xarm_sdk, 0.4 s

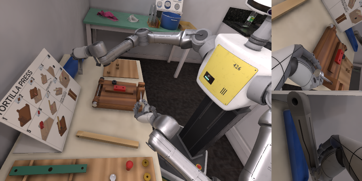R 750 -554 115, 0 -76 -65, 100 -3 3, 19, tips 16 33 133, 25 69 135, 7 69 135, -11 47 60. L 473 -85 106, -32 -94 -9, -63 14 77, 17, tips 16 -35 134, 26 -68 135, 7 -68 135, -12 -47 60. Base. Camera 751 352 663, -34 -65 -68, -93 33 15
right.set_servo_cartesian([750.4, -554.4, 114.8, 176.9, 49.5, 85.9])
right.set_gripper_position(158)
right.move_thumb(15.8, 33.4, 133.4)
right.move_index(24.8, 69.0, 135.2)
right.move_middle(6.8, 68.9, 135.0)
right.move_ring(-10.7, 46.9, 60.4)
left.set_servo_cartesian([473.3, -84.7, 105.5, 97.0, -39.5, -23.4])
left.set_gripper_position(139)
left.move_thumb(16.0, -35.0, 133.9)
left.move_index(25.5, -68.1, 134.7)
left.move_middle(6.8, -68.2, 135.3)
left.move_ring(-11.5, -47.0, 60.3)
base.move(0.0, 0.0, 0.0)

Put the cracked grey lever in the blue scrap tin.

right.set_servo_cartesian([789.9, -619.7, 78.8, 175.2, 49.9, 69.0])
right.set_gripper_position(37)
right.move_thumb(15.8, 58.4, 124.4)
right.move_index(23.2, 55.7, 131.0)
right.move_middle(6.4, 56.8, 129.6)
left.set_servo_cartesian([473.4, -84.4, 105.6, 97.0, -39.5, -23.4])
left.set_gripper_position(14)
left.move_thumb(13.0, -51.0, 128.9)
left.move_index(24.7, -61.1, 132.5)
left.move_middle(6.6, -59.1, 131.3)
left.move_ring(-11.6, -47.0, 60.3)
